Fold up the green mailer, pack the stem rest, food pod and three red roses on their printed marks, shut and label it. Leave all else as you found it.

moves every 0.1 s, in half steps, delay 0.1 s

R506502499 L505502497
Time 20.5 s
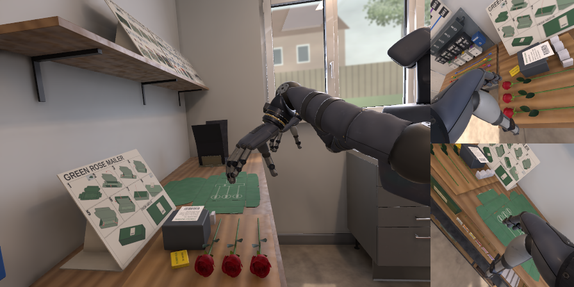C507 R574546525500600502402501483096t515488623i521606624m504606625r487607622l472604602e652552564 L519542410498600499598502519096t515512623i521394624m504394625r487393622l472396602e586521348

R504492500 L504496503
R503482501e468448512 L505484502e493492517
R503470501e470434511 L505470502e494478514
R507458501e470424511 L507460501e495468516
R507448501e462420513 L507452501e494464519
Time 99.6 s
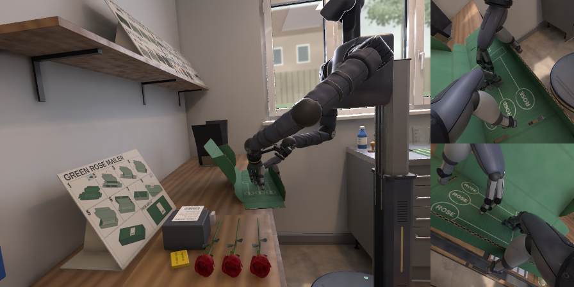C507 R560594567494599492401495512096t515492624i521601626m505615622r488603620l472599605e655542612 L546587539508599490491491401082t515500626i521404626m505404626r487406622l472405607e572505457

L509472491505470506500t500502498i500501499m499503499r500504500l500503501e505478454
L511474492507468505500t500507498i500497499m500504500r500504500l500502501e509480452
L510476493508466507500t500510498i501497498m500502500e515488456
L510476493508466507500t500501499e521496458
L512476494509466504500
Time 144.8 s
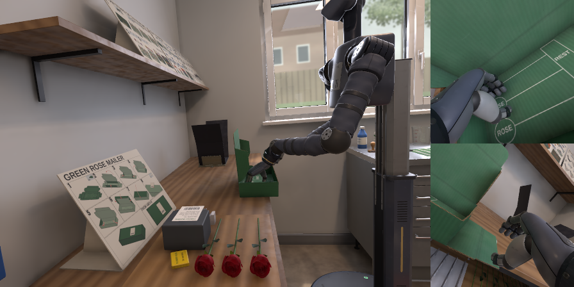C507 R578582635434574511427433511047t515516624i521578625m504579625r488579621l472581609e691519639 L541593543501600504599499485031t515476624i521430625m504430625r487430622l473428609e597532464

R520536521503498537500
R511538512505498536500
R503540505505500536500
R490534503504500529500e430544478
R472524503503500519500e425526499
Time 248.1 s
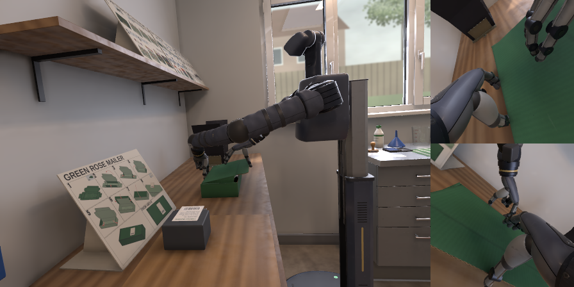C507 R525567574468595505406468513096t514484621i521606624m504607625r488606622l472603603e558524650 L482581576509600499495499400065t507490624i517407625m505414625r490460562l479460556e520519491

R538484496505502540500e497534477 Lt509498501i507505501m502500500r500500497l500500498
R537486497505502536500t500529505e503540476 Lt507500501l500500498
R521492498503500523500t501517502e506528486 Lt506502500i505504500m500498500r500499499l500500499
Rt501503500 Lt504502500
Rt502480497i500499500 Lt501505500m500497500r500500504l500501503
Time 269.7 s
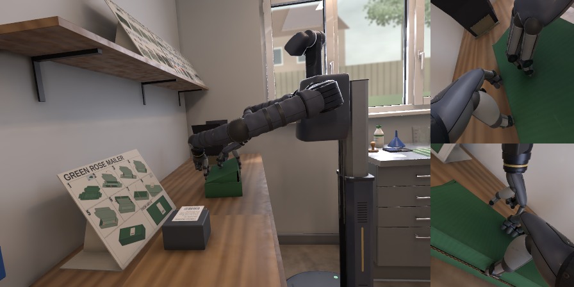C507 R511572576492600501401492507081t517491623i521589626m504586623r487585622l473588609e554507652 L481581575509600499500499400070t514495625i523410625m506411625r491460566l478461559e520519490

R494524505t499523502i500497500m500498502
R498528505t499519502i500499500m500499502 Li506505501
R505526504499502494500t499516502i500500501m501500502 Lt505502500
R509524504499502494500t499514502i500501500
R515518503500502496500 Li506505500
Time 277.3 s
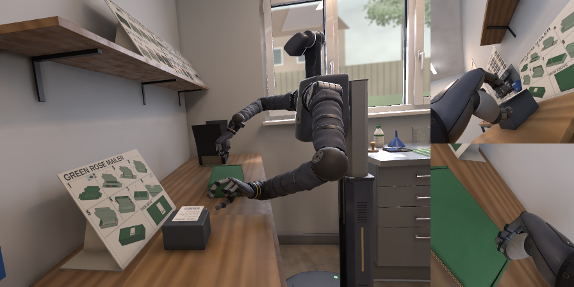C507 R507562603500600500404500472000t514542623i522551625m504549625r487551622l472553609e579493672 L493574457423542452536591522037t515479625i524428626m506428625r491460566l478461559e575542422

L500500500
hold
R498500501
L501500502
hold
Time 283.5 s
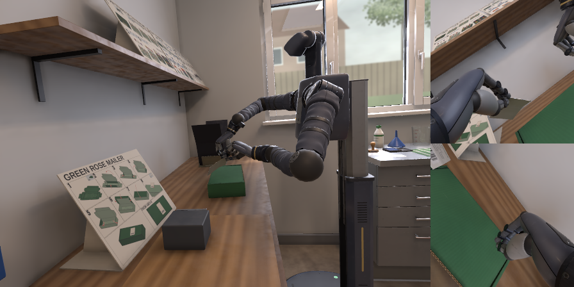C507 R506562603500600500404500472000t514542623i522551625m504549624r487551622l472553609e579493672 L509553544429555544545583468000t515459624i524450626m507446625r490458556l478458551e558545434

L512502584500530496500e462508540
L512502584500530496500e461506543
L511502582498530496500e461502545
L511502582498530496500e460500548
L511502578500528496500e462498547
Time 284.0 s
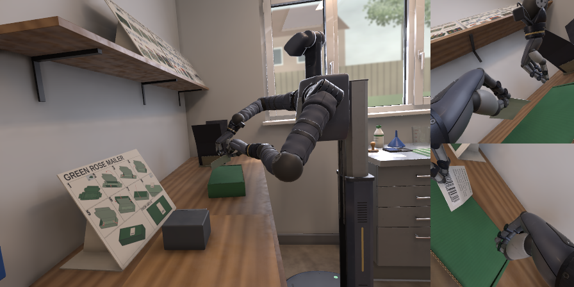C507 R506562603500600500404500472000t514542623i522551625m504549624r487551622l472553609e579493672 L513554569446558561537581455000t515459624i524450626m507446625r490458556l478458551e547546447

L507500548501518497500
hold
L499500498t504488495m499507496r500499500
hold
R499500498 L501504497
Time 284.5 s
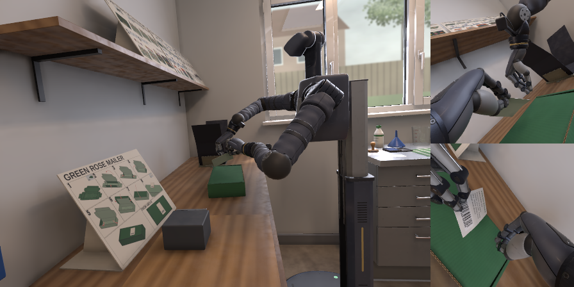C507 R506562603500600500404500472000t514542623i522551625m504549624r487551622l472553609e579493672 L514554575452558565535581453000t515459624i524450626m507447624r490457556l478458551e544546451

R494504489t500501500 L503528494
R491506475501498502500 L505552488
R491508466 L510556484e534522487
R494508463 L512548480
R496512462i499498499 L511540483
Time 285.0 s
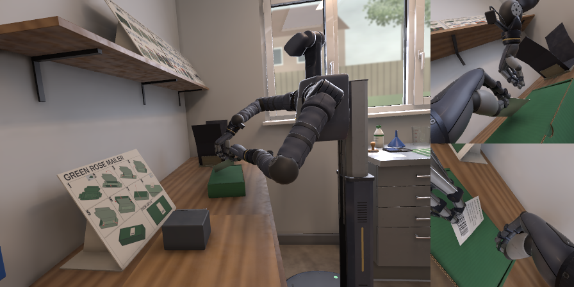C507 R505563598500600500404500471000t514542623i522551625m504550625r487551622l472553609e572495669 L516564572452558565535581453000t515459624i524450626m507447624r490457556l478458551e552551448

R497516461e465506476 L511534487499500498500
R497518459 L509528491
R497520459 L505524493
R497524461 L503520494
R498526465 L503516496
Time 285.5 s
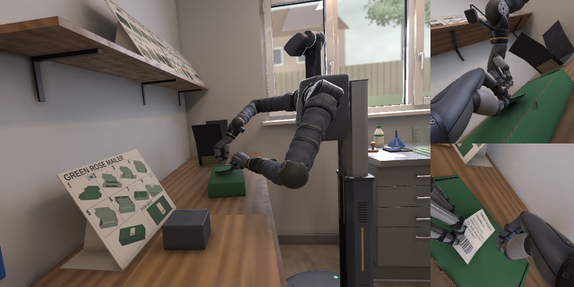C507 R504568586500600500404500471000t514542623i522551625m504550625r487551622l472553609e563498662 L518572569452559565535581453000t515459624i524450626m507447624r490457556l478458551e557554446

R500528475 L502512499
R501528484 L502508499
R501528493
R499528498 L500500500
R500526500
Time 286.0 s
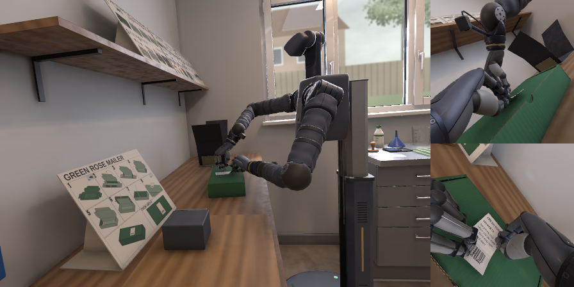C507 R504576581500600500404500471000t514542623i522551625m504550625r487551622l472553609e560504659 L519575569452559565535581453000t515459623i524450626m507447624r490457556l478458551e558555446

R500520500e499508498
R504520503e498506496 Lm499505498
Rt503517493i499492497m500496498e499506498
Rt505532482i498483491m501491495
Rt507540474i497478488m501489494
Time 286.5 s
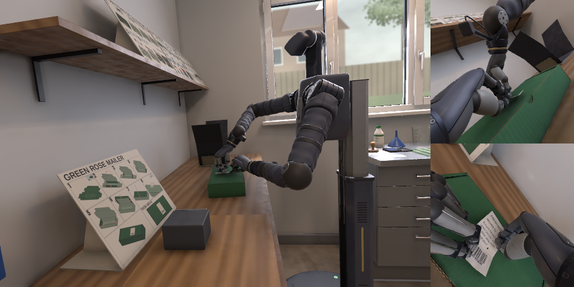C507 R503577581498600500404498471000t513543623i521549624m504549624r487551622l472553609e559504658 L519575569452559565535581453000t515459624i524450626m506447624r490457556l478458551e558555447

Rt508537476 Lt503491497i498505498m500504498
Rt508536477i497478488 L498498501t501497499i499502499m500501499
Lt500501500i500499500m500499500
L498496501t500502500i500498500m500498500
Ri497479488 L498496501t500503500i500497500m500496500
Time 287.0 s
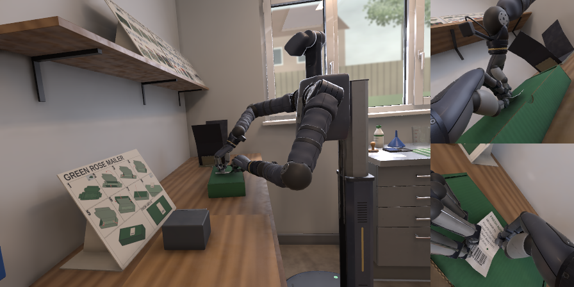C507 R503577581498600500404498471000t513548621i521547624m504549624r487551622l472553609e559504658 L519574569452559565535581453000t515461624i524449626m506446624r490457556l478458551e558555447

L498496501t500504500i500496500m500495500
Rt507531480i498481490m501490495 L498494501t500508500i500490500m500494501r500502503l500502504
Rt505524485i499485492m500492496 L498494501t500509500m500495501r500501503l500501503
Rt504517490i500490495m499495498 L498494501t501508500r500502506l501502506
Rt503509495i501494498m499497500 L502496495t501505500m500498500l500501503
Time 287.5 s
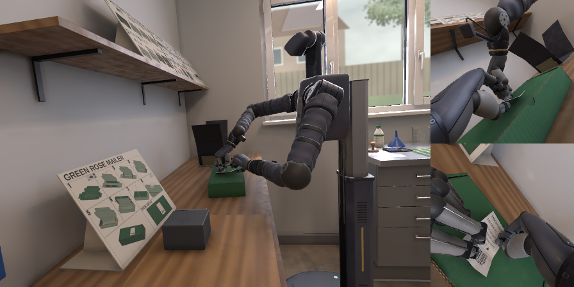C507 R503577580498600499404498471000t511547621i520548624m503549624r487551622l472553609e559504658 L518573569452559565535581453017t515471624i524439625m506439625r490458559l478460554e557554447

Rt502501498i502499500m501501501 L507498487l500500503
Rt499492502i499507503m500503502 L510500485r500500502l500500502
Rt499493502 L514500484t501500500r500500502
Rt499493502i501506503m500502502 L515500481t501499500r500500502
Ri502506502 L516500478t501505500i500494500m500494500r500500502l501500501
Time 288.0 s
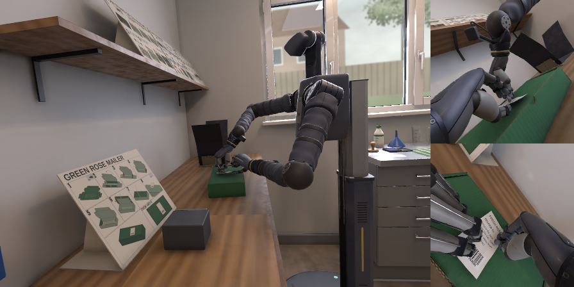C507 R503577581498600500404498471000t513546620i522545624m503549624r487551622l472553609e559504658 L520573566452559565535581453021t515474624i524438626m506438625r490459564l478461558e560553443

Rt499494501 L512500476t500504500i500493500m500493500e509488477
Ri502506502m499503502 L504500478t500502500l500500501e505488479
Rt499494501 L491500473e503484476
Ri503508503 L477498469
Rt498494501m499504503 L470496464
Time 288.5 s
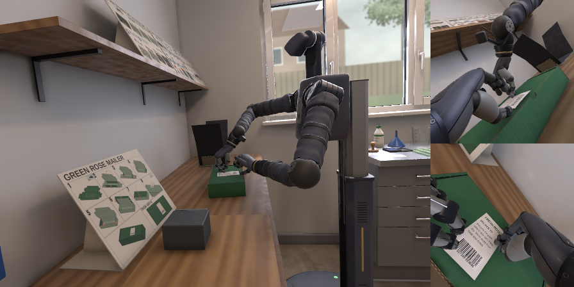C507 R503577581498600500404498471000t512545619i522545624m503548624r487551622l472553609e559504658 L522572559452559565535581453031t515476624i524431626m506431625r490459566l478461559e562549436

L471496466
L483498480
Ri503508503
hold
Rt498495501
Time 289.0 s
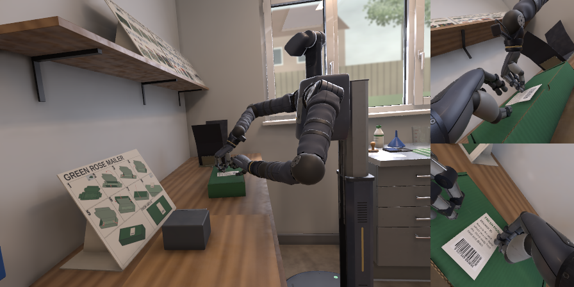C507 R503577581498600500404498471000t512543619i523545624m503549624r487551622l472553609e559504658 L517571553452559565535581453031t515476624i524431626m506431625r490459566l478461559e562546433

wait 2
L496502502
hold
Rt500506498i501503501m499502502
Rt502523490i500493497m500497499 L496500500
Rt504535478i498485491m500493496
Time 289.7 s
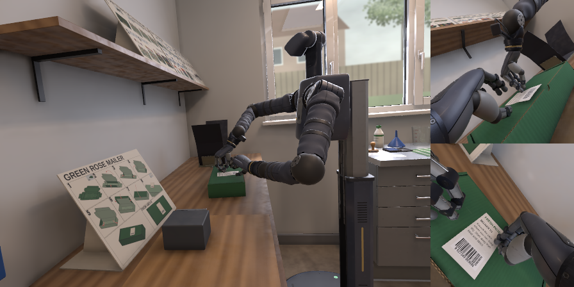C507 R503577581498600500404498471000t511541619i523545624m503549624r487551622l472553609e559504658 L517571553452559565535581453031t515476624i524431626m506431625r490459566l478461559e562546433

Rt503527484i498489494m500495498
Rt501516490i500497498m500497500
R502516504t500507496i504500500m500498501 Lt500501500i500498500m500498500
R494512489499504498500t499499500i505505502m501499502 L496486502t500510500i500490500m500490500
R490504472501508497500t497491503i502509504m500502503 L497462499t500515500i500485500m500485500
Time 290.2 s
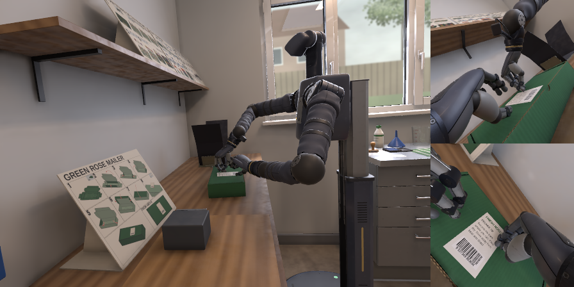C507 R503578581498600500404499472000t513549616i523542622m502549623r487551622l472553609e559504658 L517571553452559565535581453032t515477624i524430626m506430625r490459566l478461559e562546433

R490502472499508498500t497490503i502510504 L493456474500490500500
R487504484499508498500 L485468440501478502500t500507500e515468463
R488504495499506498500 L482474423501472502500e523464458
R488506499500506500500t498497501i500504501 L482476422500470500500e528466458
R490506494500504500500t500510497i499497499m500500501 L480476418500470500500e529464460
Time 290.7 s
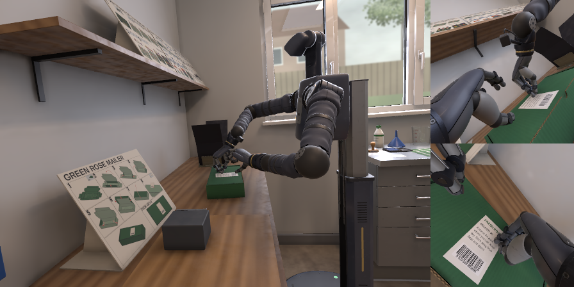C507 R500577576499600500402500478000t511540619i524547625m502549625r487551622l472553609e554505653 L514561540442559556542581459061t515491624i524416626m506416625r490459566l478461559e566537423

R493504483t502526487i497488494m500496498 L477474413501468502500e530460462
R497504472t502526487i498488494m500496498 L476474407501464502500e528456463
R499506469t501515492i501494497m500497499 L475472405501464502500
R502506470t502506497i504500501m501498500 L477474408500466500500
R508506471t501498500i504506502m501500501e484504479 L478474415500468500500
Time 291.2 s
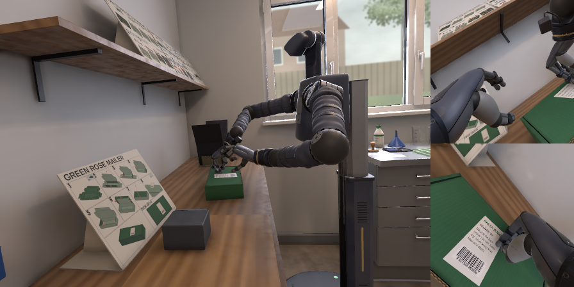C507 R499577571499600501402499480000t509546618i520542622m501551625r487551622l472553609e550506649 L507553514427558536552582475061t515491624i524416626m506416625r490459566l478461559e574525413

R520506478t500494502i501508503m501501501e492504489 L484484443500476500500
R537506489e504508503 L492494477
R551506498e510508511
R556508503t502509497i499495498m500497499e511506512
R554508503t505526488i498485493m501491496
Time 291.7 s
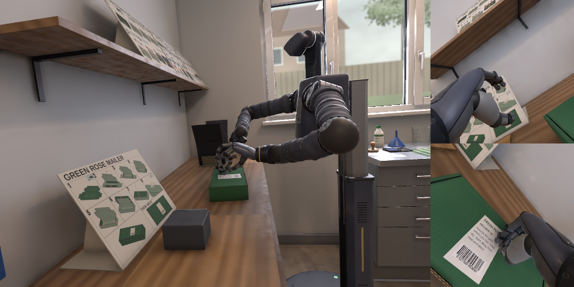C507 R507577567499600500402499480000t509540620i522549625m502552626r487551622l472553609e551507649 L504550503422558525555582482061t515491624i524416626m506416625r490459566l478461559e576521411

R553506502t508538478i497478488m502488493
R552506500t507529484i500483491m502489495
R553506502t506521489i502490495m503490495
R542508512t504509496i502499500m503490496
R525508525t503501500i503503501m503492497
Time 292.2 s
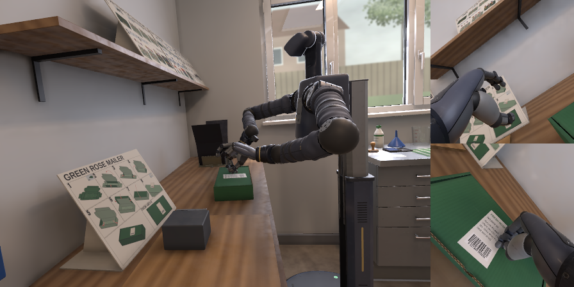C507 R520577568498600500402499479000t509552617i519540621m500555627r487551622l472553609e554510652 L504550503422558525555582482061t515491624i524416626m506416625r490459566l478461559e576521411

R511508537t502494503i503507502m503494498e526490527
R503506541t500490504i501509503m502496499e527484531
R489506535
R474506523
R459504512
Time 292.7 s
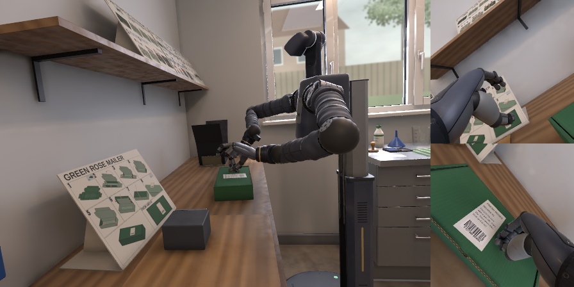C507 R520577576499600500402499479000t511545620i522547624m503550625r487551622l472553609e559507658 L505550503422558525555582482061t515491624i524416626m506416625r490459566l478461559e575521411

R451504505
R449504502t499496501m500502501
R449504502t499496501
R464504501
hold
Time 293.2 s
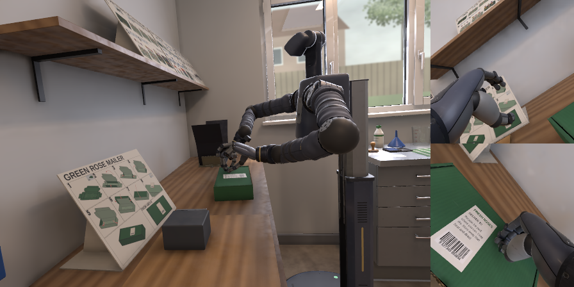C507 R508577576500600500402500480000t512543620i523549624m503549624r487551622l472553609e557506655 L505550503422558525555582482061t515491624i524416626m506416625r490459566l478461559e575521411

R495504503t500496501m499503502
hold
hold
R496486509t499492502i500505502m498508503r500505501l499504501e503484505
R494460519t499478503i502517503m498522504r499517502l498516502e510466515
R500452543499502503500t500469502i501526501m500532501r500528501l499524502e535468536
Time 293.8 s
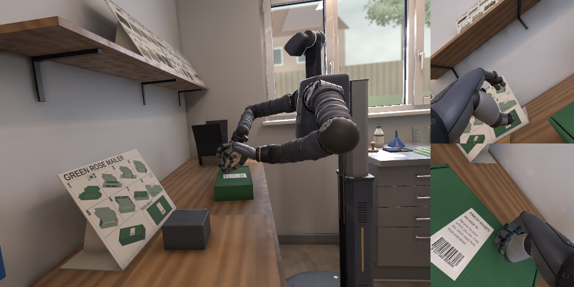C507 R507575577499600500402500480000t512537622i523552626m502554627r487554622l472555610e557502657 L504550503422558525555582482061t515491624i524416626m506416625r490459566l478461559e575521411

R513462572498504505500t501472501i501530500m500525500r498528500l501527500e563474555
R523474592499504507500t502484500i499521499m502516498r501516498e587482567
R528480601497504508500i498511499m502507498r501508498l502510498e600486563
R527482603497504508500
R525482604500504509500t501501500
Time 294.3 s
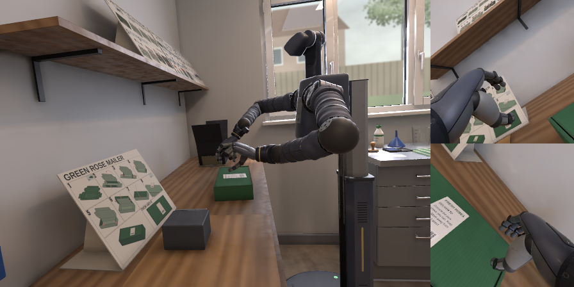C507 R511566600493600499402493483062t513507623i523584626m503584626r487584622l473586610e582497673 L504550503422558525555582482061t515491624i524416626m506416625r490459566l478461559e575521411

R527482603500504509500i499500500
R527482603498504510500
R527482603497504508500t501501501 L500500500
R526482601497504508500m500499500
R517488572
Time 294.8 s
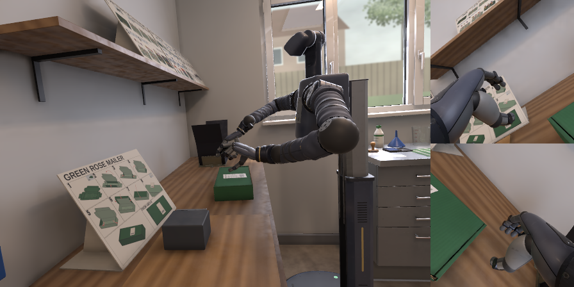C507 R518561629484599498402484487061t514508624i521585626m504585626r488585622l473587609e615496680 L504550503422558525555582482061t515491624i524416626m506416625r490459566l478461559e575521411

R506496529501502502500
hold
R498502496500500500500
hold
L503500501
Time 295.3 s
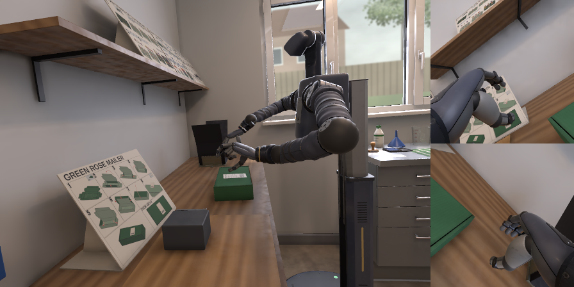C507 R519560635482598498402482488060t515509624i521585626m504585626r488585622l473587609e618496680 L504551503422558525555582482061t515491624i524416626m506416625r490459566l478461559e575521411

R498502470502502495500 L516514510499502498500
R490508424501502488500 L536532522497506495500
R485510397502502486500e391498494 L545544526496508493500
R485510393503504485500e375494482 L548546527497508490500
R487508394502504486500e374494471 L551546528497508490500
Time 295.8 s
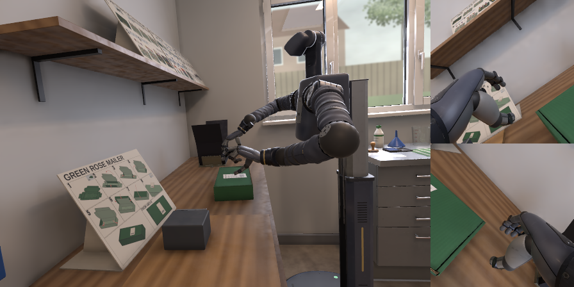C507 R517562618491600499401491490060t515509624i521585626m504584626r488585622l473587609e597496678 L512558508426562527558579478061t515491624i524416626m506416625r490459566l478461559e577526413

R490510395501504484500 L551544528495508491500
R489510397501504484500 L551544528495508491500
R486510396501504484500 L551544528497508490500
R486510396502504486500e387498426 L549546529497508490500
R489512397502504486500 L546544528495508491500
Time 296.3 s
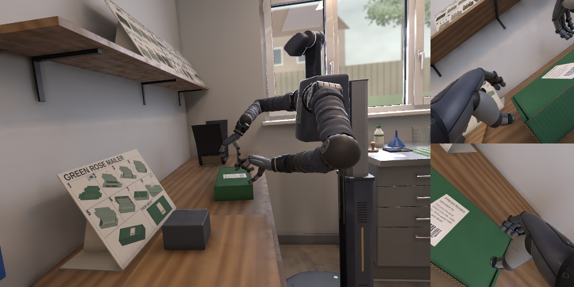C507 R515565589506600500400506494060t515509624i521585626m504585626r488585622l473587609e563496662 L527570516434569530562573471061t515491624i524416626m506416625r490459566l478461559e579535417

R492518416502502490500 L534540523495506491500
R498526440 L515534519495504491500
R499530455 L505530518497502490500e491514514
R499530460 L501528515496500493500e490514515
R499526469 L500526509497500495500
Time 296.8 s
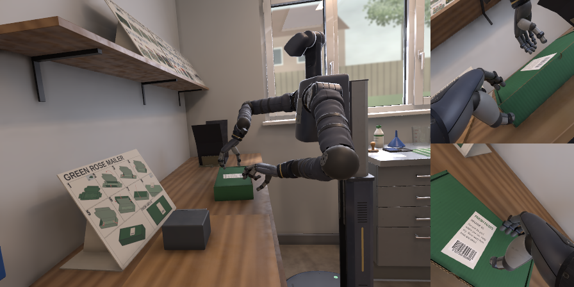C507 R514571570512599501401512495060t515509624i521585626m504584626r488585622l473587609e549501647 L533581522441575530567566466061t515491624i524416626m506416625r490459566l478461559e579541421

R501522481 L501522502
R500518491 L500512500
R505518497 L501508502
R524512499
R547510500
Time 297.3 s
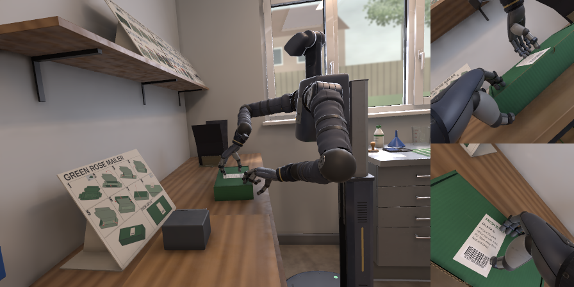C507 R514576566511599501401511495061t515509624i521586626m504585625r488585622l473587609e547504645 L533585523442576529568565466062t515491624i524415626m506414625r490459566l478461559e579543422

R561508500e505506504 Lm500502501
R565508500i500496500m501500500e504508503
R565506500e503510501 Li500501500
R563506499500500496500i500496500e502512499 Lm500503500
R551504494i500497500e498514492 Li499502500
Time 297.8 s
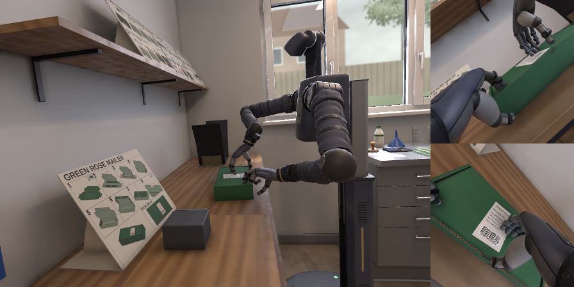C507 R530576566510599501401510495061t515509624i521585625m504585625r488585622l473587609e548507646 L533585523442576529568565466062t515491624i524415626m506414626r490459566l478461559e579543422

R539504484e489510483
R517504476 Lm501504500
R494504471i500501500m500499500
R471502479i500502500
R451502492i500503500 Li500502499
